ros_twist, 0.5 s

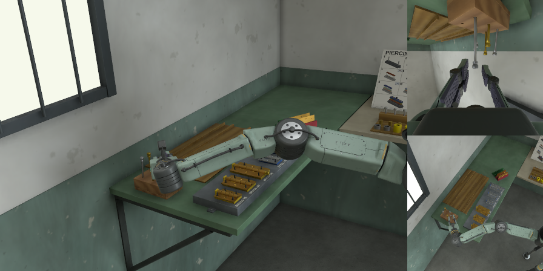R 978 191 152, 69 -69 -22, 71 70 0, 28. Base. Camera 94 1171 768, 54 -75 -38, -82 -56 -6

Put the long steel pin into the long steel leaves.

twist: {linear: {x: 0.021, y: -0.021, z: -0.009}, angular: {x: 0.00, y: 0.00, z: 0.00}}
gripper: {position: 0.028}
cmd_vel: {linear: {x: 0.000, y: 0.000}, angular: {z: 0.000}}
